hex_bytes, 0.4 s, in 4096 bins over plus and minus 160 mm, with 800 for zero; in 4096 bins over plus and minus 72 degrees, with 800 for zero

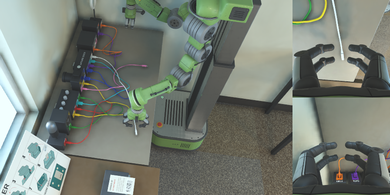R -10 1262 1431, 0 100 0, -12 0 -99, 17, tips 18 -17 131, 18 17 130, -18 17 131, -18 -16 131. L 44 1298 712, 0 100 1, 100 0 -1, 31, tips 18 24 131, 18 -24 130, -18 -24 131, -18 24 131. Base. Camera 1337, 6 82 56, 100 -8 0

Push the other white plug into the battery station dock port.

800800800800800800DBF80080080080080080080080080080080080080F8087FA7FF8337A3D428007DD8018008528008008527FF8007AE800800800800
